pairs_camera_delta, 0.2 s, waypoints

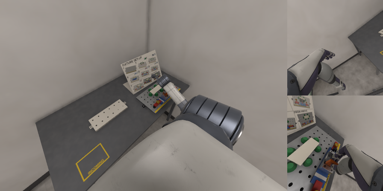R 191 -35 820, 0 63 78, 70 -56 45, 6, tips 15 35 125, 24 56 126, 6 56 126, -10 43 55, -22 42 51. L -561 334 29, 0 64 77, 71 54 -45, 96, tips 15 12 123, 21 -106 124, 4 -106 125, -13 -107 122, -28 -104 102. Base. Head -45 50. Camera 721, 0 -64 -77

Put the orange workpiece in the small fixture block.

R: position x=+0 y=+2 z=+1 grip=-6 thumb thumb_x=+2 thumb_y=+12 thumb_z=-4 index index_x=-2 index_y=-6 index_z=-2 middle middle_x=+0 middle_y=-6 middle_z=-3 ring ring_x=+0 ring_y=+0 ring_z=+0 little little_x=+0 little_y=+0 little_z=+0 | L: position x=+0 y=+0 z=+0 | head pan=+0.1 tilt=+0.0
